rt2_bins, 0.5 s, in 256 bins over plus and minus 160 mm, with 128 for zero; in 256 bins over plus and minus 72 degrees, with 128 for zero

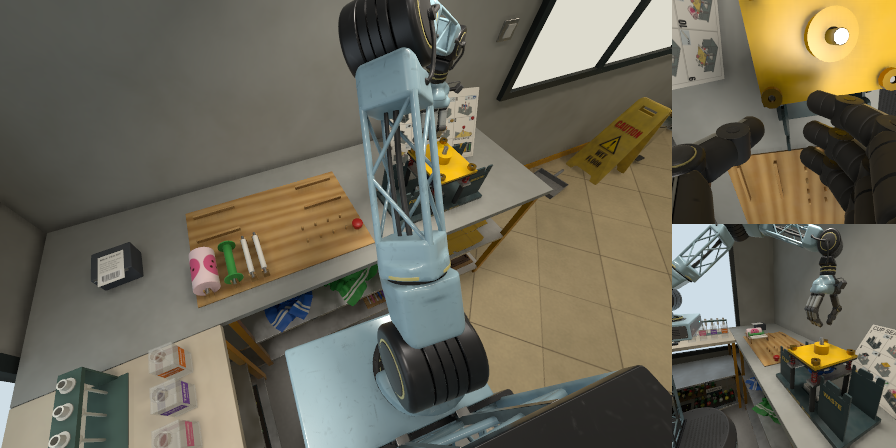R 709 -378 303, -1 0 -100, -99 13 1, 36, tips 0 -31 176, 30 29 178, 0 29 178, -30 28 178. Base. Head -19 53. Camera 10 179 888, 57 -20 -80, -33 -94 0

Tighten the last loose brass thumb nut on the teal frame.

0 95 121 123 129 128 204 195 128 128 128 128 128 128 128 128 128 128 128 128 128 128 128 128 128
